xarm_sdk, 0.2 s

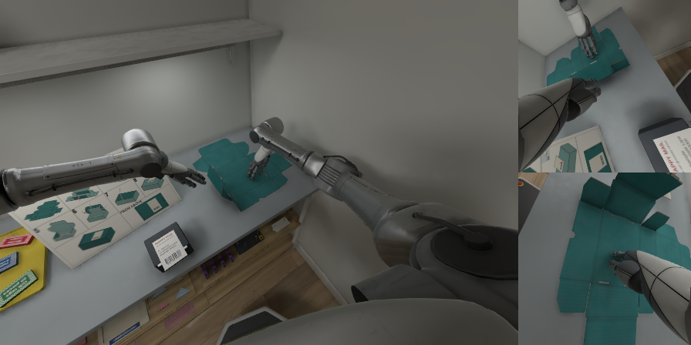R 711 -282 47, -4 -48 -88, 12 87 -48, 38, tips 30 105 101, 29 152 109, 5 165 110, -19 157 105. L 604 124 162, -19 32 -93, -46 81 37, 38, tips 30 -105 101, 28 -152 108, 4 -165 110, -19 -157 105. Base. Head -19 48. Camera 128 -23 723, 64 -22 -74, -32 -95 0
right.set_servo_cartesian([711.4, -282.3, 47.0, -151.2, 1.2, 172.7])
right.set_gripper_position(310)
right.move_thumb(30.4, 104.7, 101.1)
right.move_index(28.7, 151.8, 108.7)
right.move_middle(4.6, 165.5, 110.0)
right.move_ring(-18.8, 156.7, 105.0)
left.set_servo_cartesian([603.6, 123.8, 162.2, 158.2, -0.3, -150.2])
left.set_gripper_position(311)
left.move_thumb(30.4, -104.6, 101.1)
left.move_index(28.4, -152.3, 108.2)
left.move_middle(4.4, -165.3, 109.7)
left.move_ring(-18.9, -156.8, 104.8)
base.move(0.0, 0.0, 0.0)
head.move(-18.7, 47.6)

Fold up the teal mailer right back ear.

right.set_servo_cartesian([708.6, -285.7, 36.8, -147.0, 0.3, 172.6])
right.set_gripper_position(187)
right.move_index(28.4, 154.5, 105.2)
right.move_middle(4.7, 156.4, 119.7)
right.move_ring(-18.9, 156.8, 104.8)
left.set_servo_cartesian([608.5, 89.1, 199.0, 153.2, -0.6, -146.1])
left.set_gripper_position(312)
left.move_thumb(30.4, -104.7, 101.1)
left.move_index(28.7, -155.2, 104.1)
left.move_middle(4.3, -165.3, 109.7)
left.move_ring(-18.9, -156.9, 104.8)
